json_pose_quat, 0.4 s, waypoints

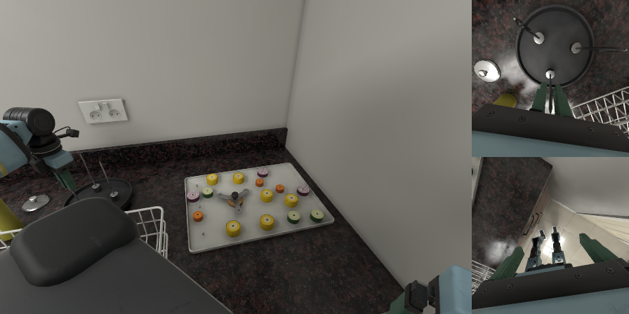R 271 -111 239, 9 0 -100, 0 -100 0, 110. L 182 741 128, 1 0 -100, 16 -99 0, 15. Base. Head 35 34. Camera 76 51 554, 68 47 -56, 57 -82 0
{"right": {"position": [0.271, -0.111, 0.239], "rotation": [0.001, 0.999, 0.000, 0.045], "gripper": 0.110}, "left": {"position": [0.182, 0.741, 0.128], "rotation": [0.000, 0.997, 0.079, 0.007], "gripper": 0.015}, "base": [0.000, 0.000, 0.000], "head": [0.609, 0.595]}

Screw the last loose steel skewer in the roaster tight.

{"left": {"rotation": [0.000, 0.999, 0.051, 0.007], "gripper": 0.000}, "head": [0.608, 0.595]}
